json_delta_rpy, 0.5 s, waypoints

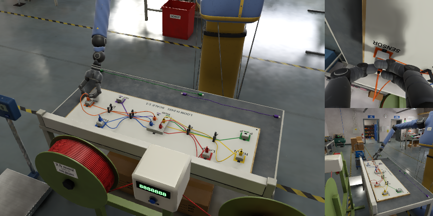R 617 -856 67, 60 -19 -78, 6 98 -19, 0, tips 0 -14 161, 15 -2 156, -15 16 162. Base. Camera 1975 -198 1184, -76 -10 -64, -13 99 0

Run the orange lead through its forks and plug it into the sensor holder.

{"arm": {"position": {"x": 0.6, "y": -0.7, "z": -7.1}, "rotation": {"roll": 1.6, "pitch": 4.6, "yaw": -0.3}, "thumb": {"thumb_x": 0.0, "thumb_y": 17.4, "thumb_z": -11.0}, "index": {"index_x": 0.0, "index_y": -3.9, "index_z": -3.3}, "middle": {"middle_x": 0.0, "middle_y": -22.6, "middle_z": -14.6}}, "base": {"forward": -0.1, "left": 0.0, "turn_left": 0.0}}
